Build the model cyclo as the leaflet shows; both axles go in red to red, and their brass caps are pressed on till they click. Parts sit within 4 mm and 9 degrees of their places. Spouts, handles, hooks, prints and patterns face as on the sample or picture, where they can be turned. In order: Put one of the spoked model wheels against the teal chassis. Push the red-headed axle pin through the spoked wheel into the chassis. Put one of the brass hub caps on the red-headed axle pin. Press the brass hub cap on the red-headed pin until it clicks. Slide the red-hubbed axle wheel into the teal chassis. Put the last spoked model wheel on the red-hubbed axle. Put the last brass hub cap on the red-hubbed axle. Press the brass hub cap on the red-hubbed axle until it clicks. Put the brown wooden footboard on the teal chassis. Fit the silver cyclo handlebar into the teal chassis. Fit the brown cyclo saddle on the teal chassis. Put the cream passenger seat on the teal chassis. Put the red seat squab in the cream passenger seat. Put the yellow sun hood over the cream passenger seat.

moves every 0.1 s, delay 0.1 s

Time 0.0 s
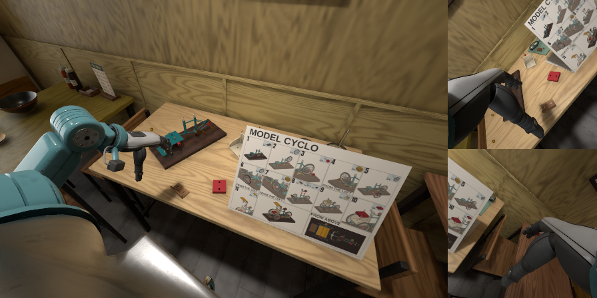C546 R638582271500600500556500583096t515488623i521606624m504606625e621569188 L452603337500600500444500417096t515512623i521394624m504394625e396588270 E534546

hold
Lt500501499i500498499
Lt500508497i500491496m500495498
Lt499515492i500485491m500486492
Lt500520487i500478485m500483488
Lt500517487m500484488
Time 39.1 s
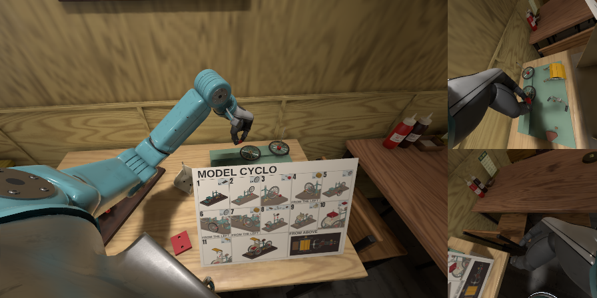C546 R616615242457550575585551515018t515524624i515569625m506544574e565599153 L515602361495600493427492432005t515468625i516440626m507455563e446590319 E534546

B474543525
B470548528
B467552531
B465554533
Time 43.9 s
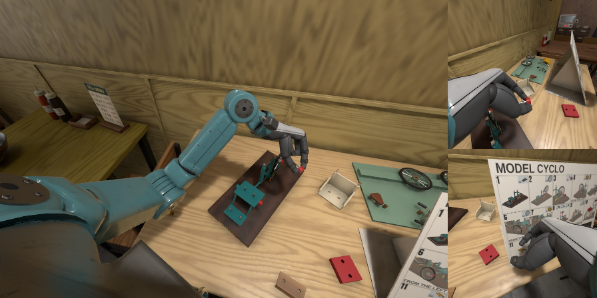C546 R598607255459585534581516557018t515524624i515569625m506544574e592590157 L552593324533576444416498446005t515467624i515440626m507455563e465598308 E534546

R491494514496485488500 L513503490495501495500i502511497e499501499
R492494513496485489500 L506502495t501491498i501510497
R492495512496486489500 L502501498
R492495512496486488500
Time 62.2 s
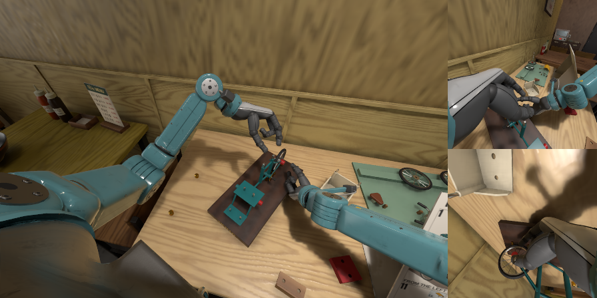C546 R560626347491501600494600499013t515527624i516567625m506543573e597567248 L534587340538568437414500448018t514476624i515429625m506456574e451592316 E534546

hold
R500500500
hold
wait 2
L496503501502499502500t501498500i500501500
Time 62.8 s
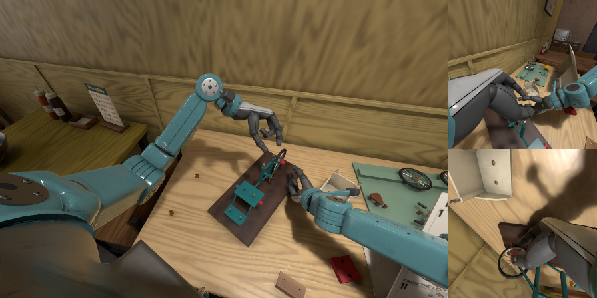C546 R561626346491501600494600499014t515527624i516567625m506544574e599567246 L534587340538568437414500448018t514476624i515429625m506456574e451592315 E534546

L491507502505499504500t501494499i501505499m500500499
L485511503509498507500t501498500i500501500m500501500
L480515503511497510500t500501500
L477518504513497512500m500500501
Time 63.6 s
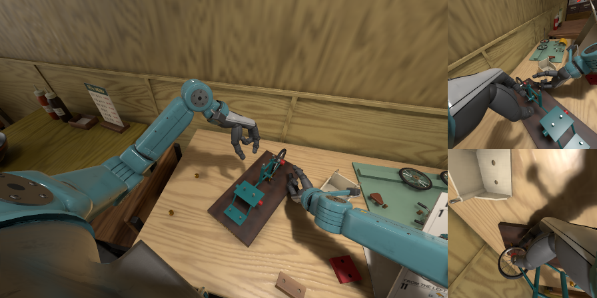C546 R561626346491501600494600499014t515527624i516567625m506544574e599567246 L519599344521591463419495441017t515475624i515431625m506456574e438592314 E534546

L477520504514497512500
L477520504514497512500
L476519504514497512500
L476519504514497512500
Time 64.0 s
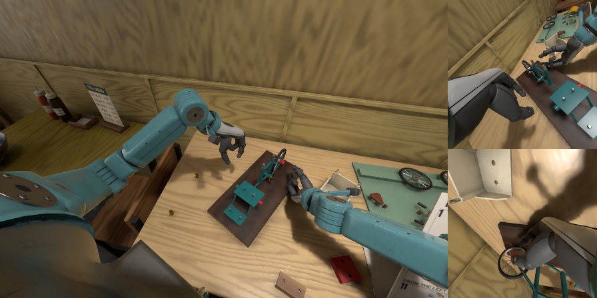C546 R561626346491501600494600499014t515527624i516567625m506544574e599567246 L508608347506599484423494437017t515475624i515430625m506456574e429591312 E534546

L477520504514497512500e484501490
L477521504514497512500e485502489
L476521504514497512500
L477521504514497512500
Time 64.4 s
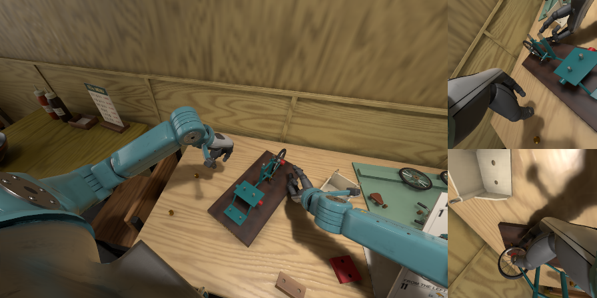C546 R561626346491501600494600499014t515527624i516567625m506544574e599567246 L497617349489599505427495432017t515475624i515430625m506456574e422591308 E534546

L477521504514497512500
L477521504514497512500
L476521504514496512500
L477521505514496511500
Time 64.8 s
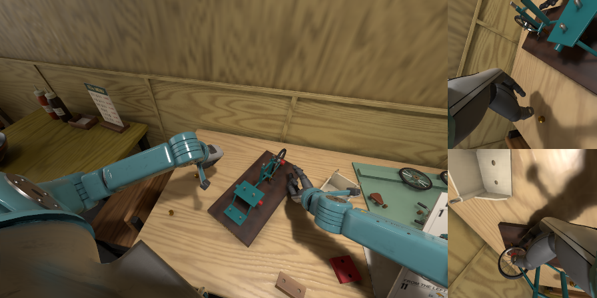C546 R561626346491501600494600499014t515527624i516567625m506544574e599567246 L487625352471593523431497428017t515475624i515430625m506456574e416591303 E534546

L480519504512497510500
L485514503509498508500
L490509502506499506500
L495505501
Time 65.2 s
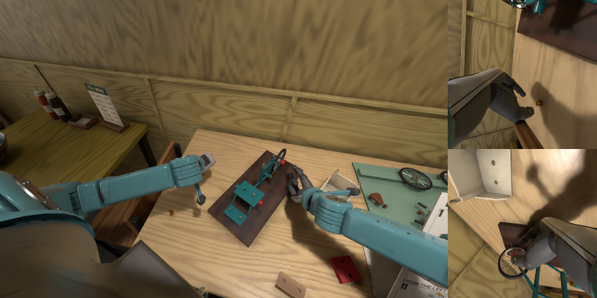C546 R561626346491501600494600499014t515527624i516567625m506544574e599567246 L479632354458583536434500425017t515475624i515430625m506456574e413592298 E534546

L498502500501500501500
L500500500
hold
L500501500
L499508500
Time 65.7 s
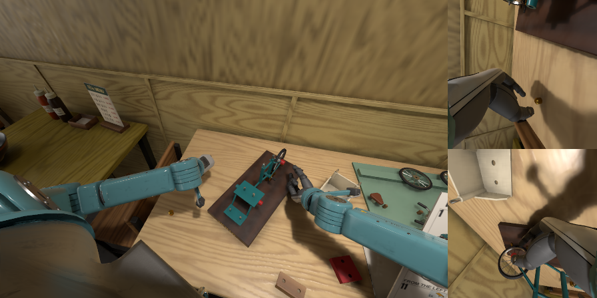C546 R561626346491501600494600499014t515527624i516567625m506544574e599567246 L478633354457582538434500425017t515475624i515430625m506456574e412592298 E534546

L499515500500499500500
L499517500
L499516500
L500510500
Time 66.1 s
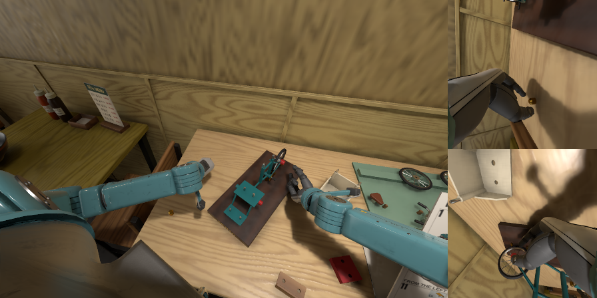C546 R561626346491501600494600499014t515527624i516567625m506544574e599567246 L477638354456582537435500424017t515475624i515430625m506456574e413594296 E534546

hold
hold
Lt500497500i500502500
Lt500495500i500504500
Lt500495500i500504500
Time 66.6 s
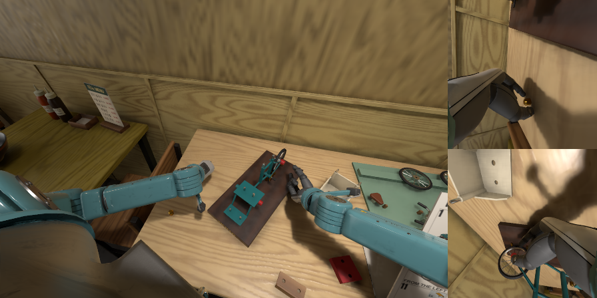C546 R561626346491501600494600499014t515527624i516567625m506544574e599567246 L477640354456582537435500424016t515475624i515431625m506456574e413594295 E534546

Lt500496500i500505500
Lt500496500i500505500
Lt500496500i500505500
Lt500496500i500505500
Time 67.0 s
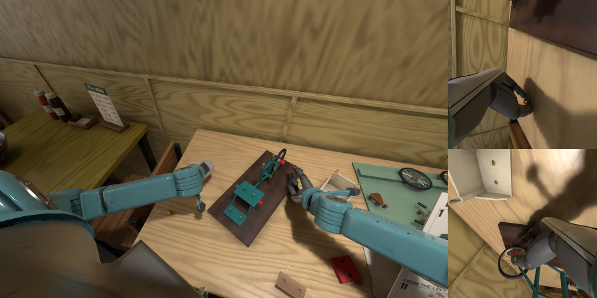C546 R561626346491501600494600499014t515527624i516567625m506544574e599567246 L477640354456582537435500424008t515470624i516436625m506456574e413594295 E534546

Lt500496500i500505500
Lt500500499i500501500
Lt500494498i501506498m500500499
Lt501488496i502511496m500500497
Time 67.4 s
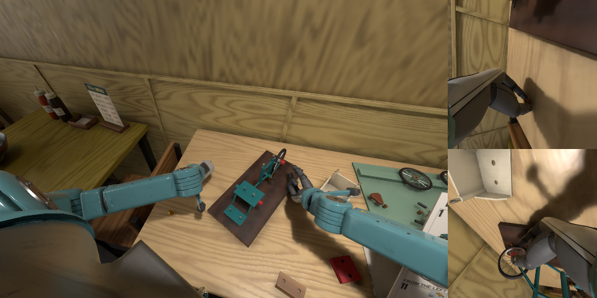C546 R561626346491501600494600499014t515527624i516567625m506544574e599567246 L477640354456582537435500424004t515467625i515439626m506456574e413594295 E534546

Lt502484495i503515494
L500499500m500500497
L500492500m500500497
L500484500m500500497
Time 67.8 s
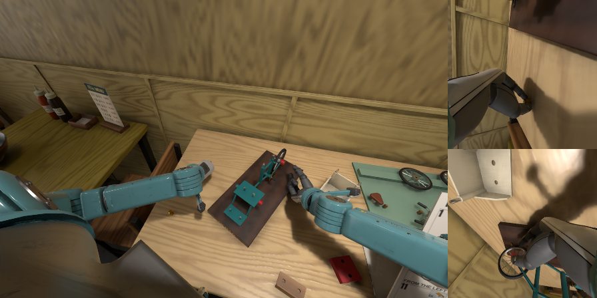C546 R561626346491501600494600499014t515527624i516567625m506544574e599567246 L477640354456582537435500424002t515466624i517441625m506456572e413594295 E534546

L500481500m500500497
L500483500m500500497
L500490501
L500496500m500500497
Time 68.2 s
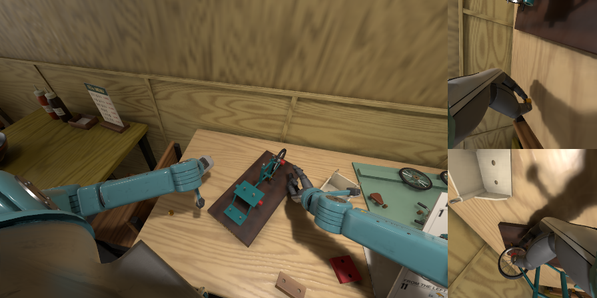C546 R561626346491501600494600499014t515527624i516567625m506544574e599567246 L477633354456582537435500424002t515466624i517441625m507456568e412593297 E534546

hold
L500500500m500500497
Rt500502500i500497500 L501500501500500499500
R500499501500499497500t500505500i500495500 L504500501498500497500
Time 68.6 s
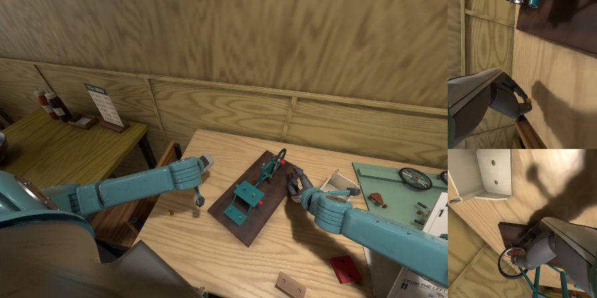C546 R561626346491501600494600499014t515527624i516567625m506544574e599567246 L477632354456582537435500424002t515466624i517441625m507456565e412593297 E534546

R501499501501498494500 L509499502496500495500i501513495m500499499
R501498501502496490500t500504500i500495500 L516498504493499492500
R501498502502495486500t499504500i500495500 L521497506490499489500
R501497502503494484500 L524496507488499487500
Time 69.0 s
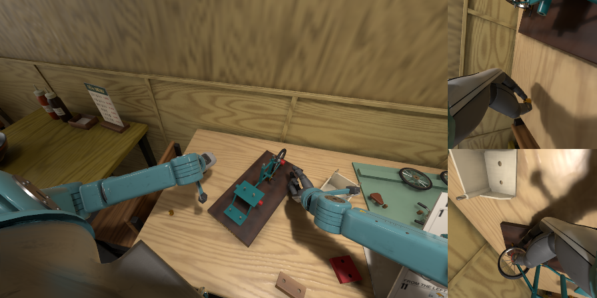C546 R561625346488500599502600500007t516531624i516562626m506544574e599566247 L481632355462587532435500424002t515466624i516441625m507455563e414593298 E534546

R501497502503493483500t500502500i500499500 L525497508488499487500
R501497502503494483500t501504499i501494498 L526497507488498486500
R501497503503494483500t500501500i500499500 L526497507488498486500
R501498502503494483500t500503499i500496499 L526497507488499486500
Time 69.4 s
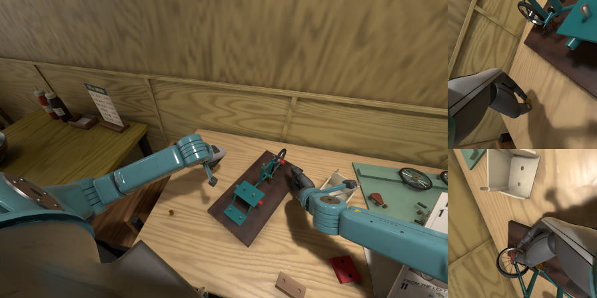C546 R561624347479500598526596506002t515534624i516558625m506544574e597564249 L492631357479597515437499422002t515466624i516441625m507455563e421595302 E534546

R501498502503494483500t500507498i501493498m500500497 L526497508488499486500
R501498502503494483500t500500501i500501500m499500500e497500502 L525497507487499486500
R501498503503493483500t500501500i500499500e498503500 L525497507488499486500
R501498502503493483500t500497501i499505501m500500502 L525498507488498486500
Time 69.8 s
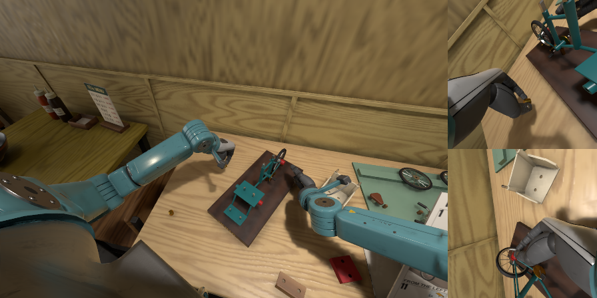C546 R561623348470502595549586513000t515539623i517553624m506544572e596563251 L504630360499600496438497422002t515466624i516441625m507455563e429596305 E534546

R501498502503494483500e498504500 L526499508488498486500
R500499502503494483500e499507498 L526499508488499486500
R501499502503494483500i500502501e499509497 L525498507488499486500
R501499502503494483500e499507497 L525498507488498486500
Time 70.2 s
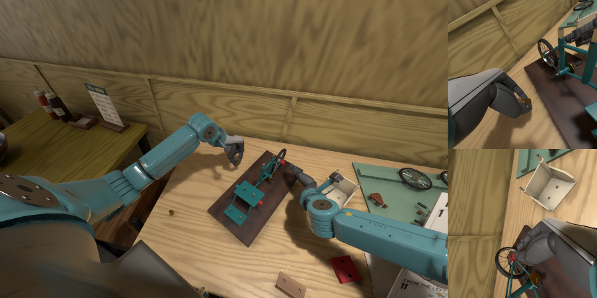C546 R561623348462507592567571522000t515536624i516557625m506544574e595564250 L516629362520596479439495421002t515466624i516441625m507455563e437597308 E534546

R501499502503494483500 L526499507488498486500
R500500502503493483500 L526499507488498486500
R500500503503493483500 L526499507488498486500
R501500502503494483500e498503500 L525500507488499486500
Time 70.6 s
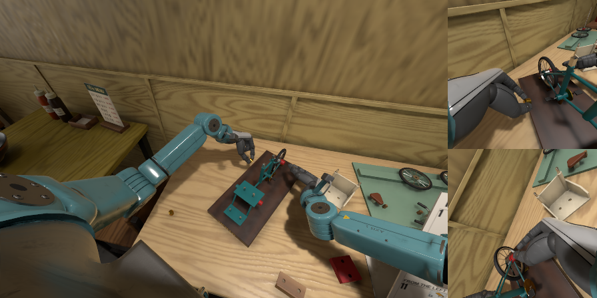C546 R561623349456514589580550532000t515536624i516558626m506544574e595566250 L528628364539584463439493421002t515466624i516441625m507455563e447597310 E534546

R501499502503494483500e499507497 L525500507488499487500
R501500502503494483500 L524500506489498488500
R501501502503494483500 L522500505490498488500
R500501502503494483500 L517500504492499491500
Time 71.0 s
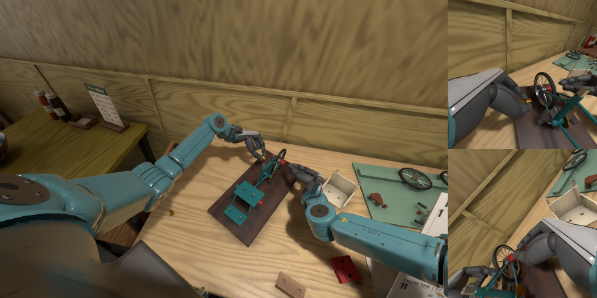C546 R562623350452522585587527542000t515536624i516558626m506544574e594567250 L539628367555567450439491421002t515466624i516441625m507455563e458595312 E534546

R500501503503493483500 L512500503495499494500
R500500503503493483500
R500501502503494483500
R500501502503494483500e498503501
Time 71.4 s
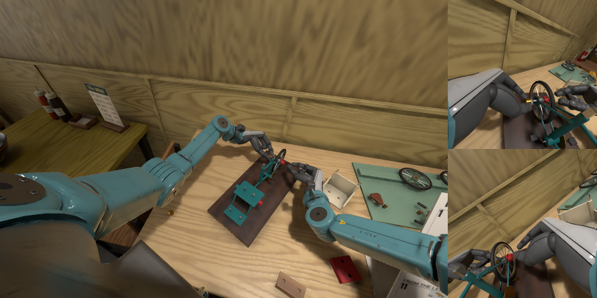C546 R562624351451530581586503551000t515536624i516558626m506544574e592566252 L545627368562557446439490421002t515466624i516441625m507455563e464593314 E534546

R500502502503494483500
R501503502503494483500e498505499
R499502502503493483500 L500500500
R500502502503493483500
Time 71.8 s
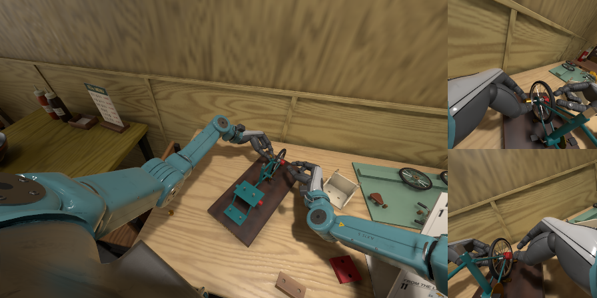C546 R562625352452539579579479558000t515536624i516558626m506544574e591567252 L545627368562557446440490421002t515466624i516441625m507455563e464593314 E534546

R500502502503494483500e497503501
R500503502503494484500
R499503502503495486500e498505499
R499502502502496489500
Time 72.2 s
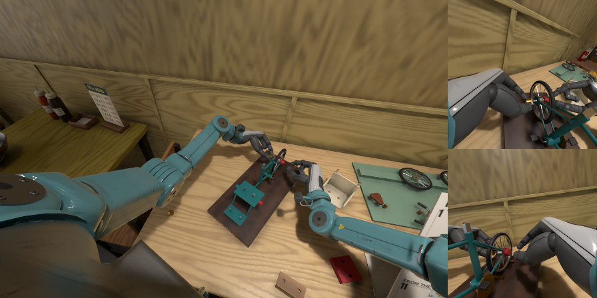C546 R562626353456547576565459563000t515536624i516558626m506544574e590568252 L545627368562557446440490421002t515466624i516441625m507455563e464593314 E534546

R500502501501497493500
hold
R500500500500500499500
hold
